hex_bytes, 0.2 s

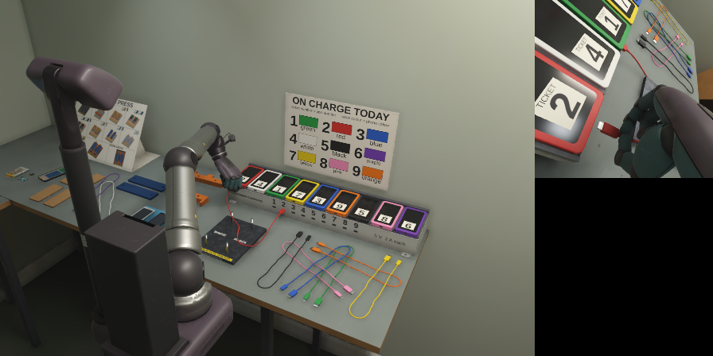R -137 909 1496, -12 99 -5, 80 7 -60, 0, tips 16 39 107, 19 51 108, 7 45 64, -10 43 57, -22 41 52. Base. Camera 1802, 0 49 87, 100 0 0

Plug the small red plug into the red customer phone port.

8407FB8028137FE7FFFFF800800800800800800800800800800800800800800800800800800
